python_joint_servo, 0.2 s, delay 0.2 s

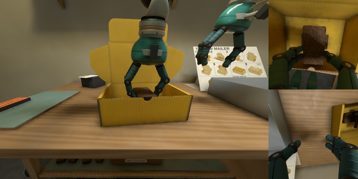R joints 97 81 -59 103 99 -89 -45, 518 -278 170, 14 10 -98, -2 99 10, 67, tips 0 -43 145, 12 42 147, -12 42 147. L joints 127 34 -96 99 -81 73 6, 452 -33 78, 14 5 -99, 11 -99 -3, 51, tips 0 35 145, 12 -33 147, -12 -33 146. Torso joints 430. Base. Head 0 17. Camera 196 0 170, 96 0 -30, 0 -100 0
right.servo_j([1.697, 1.418, -1.036, 1.791, 1.733, -1.556, -0.781])
right.gripper.move(0.067)
right.move_thumb(0.000, -0.043, 0.145)
right.move_index(0.012, 0.042, 0.147)
right.move_middle(-0.012, 0.042, 0.147)
left.servo_j([2.209, 0.585, -1.673, 1.729, -1.421, 1.274, 0.108])
left.gripper.move(0.051)
left.move_thumb(0.000, 0.035, 0.145)
left.move_index(0.012, -0.033, 0.147)
left.move_middle(-0.012, -0.033, 0.146)
torso.move(0.430)
base.move(0.000, 0.000, 0.000)
head.move(-0.002, 0.300)

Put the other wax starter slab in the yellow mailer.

right.gripper.move(0.068)
right.move_thumb(0.000, -0.043, 0.146)
left.servo_j([2.158, 0.558, -1.707, 1.728, -1.484, 1.229, 0.136])
left.gripper.move(0.036)
left.move_thumb(0.000, 0.019, 0.142)
left.move_index(0.012, -0.019, 0.144)
left.move_middle(-0.012, -0.022, 0.144)
